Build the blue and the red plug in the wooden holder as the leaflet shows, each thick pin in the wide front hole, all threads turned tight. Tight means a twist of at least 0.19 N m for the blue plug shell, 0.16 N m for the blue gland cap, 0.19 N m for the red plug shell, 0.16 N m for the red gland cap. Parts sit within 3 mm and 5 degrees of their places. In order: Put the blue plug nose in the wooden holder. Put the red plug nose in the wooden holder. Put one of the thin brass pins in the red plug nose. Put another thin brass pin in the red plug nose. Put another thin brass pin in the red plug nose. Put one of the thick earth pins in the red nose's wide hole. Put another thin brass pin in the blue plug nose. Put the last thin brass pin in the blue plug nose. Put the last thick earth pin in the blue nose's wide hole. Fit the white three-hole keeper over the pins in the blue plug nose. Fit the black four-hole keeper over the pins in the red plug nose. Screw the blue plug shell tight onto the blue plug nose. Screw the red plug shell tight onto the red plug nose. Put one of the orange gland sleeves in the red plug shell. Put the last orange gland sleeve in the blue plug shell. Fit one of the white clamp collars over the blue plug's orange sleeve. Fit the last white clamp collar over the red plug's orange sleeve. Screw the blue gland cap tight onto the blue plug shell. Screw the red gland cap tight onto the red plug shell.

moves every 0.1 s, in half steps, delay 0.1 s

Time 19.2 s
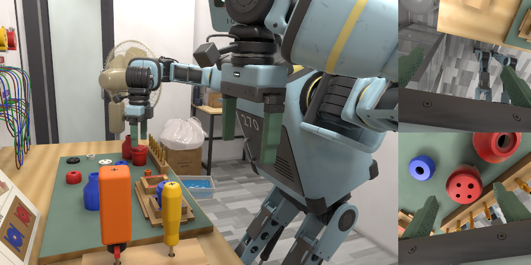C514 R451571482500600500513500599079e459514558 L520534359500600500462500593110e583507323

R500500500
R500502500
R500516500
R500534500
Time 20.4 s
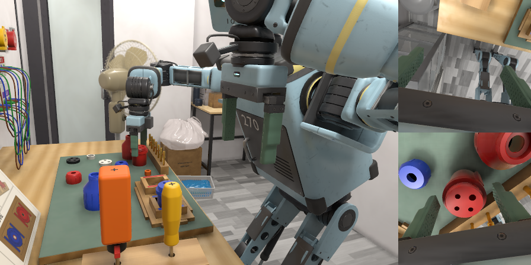C514 R451580482500600501514499599069e459518558 L520533359500600500462500593110e583507323

hold
hold
hold
hold
R500500500500500500490
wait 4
R504480492500508500500
R509460480500520500500
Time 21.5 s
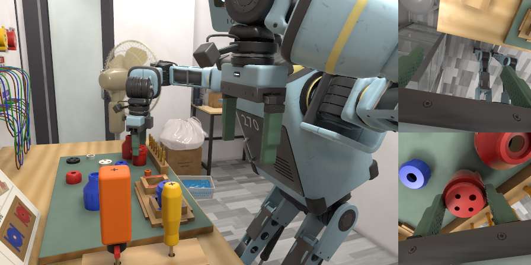C514 R451578481500600501516499599057e458517557 L520534359500600500462500593110e583507323

R520454451500544500500
R533460425500570500500e475470429
R540470410500582500500
R542478406500584500500
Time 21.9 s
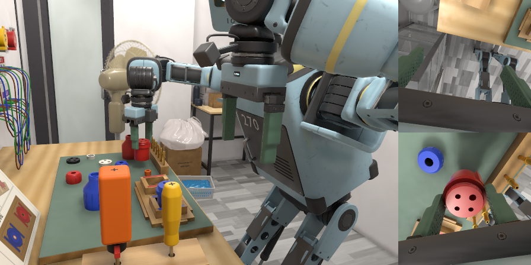C514 R456570469500600501552500586057e455513548 L520533359500600500462500593110e583506323

R544486404498588500500
R544490402498590502500e490484396
R546498400500590500500e497484388
R544504404500586500500
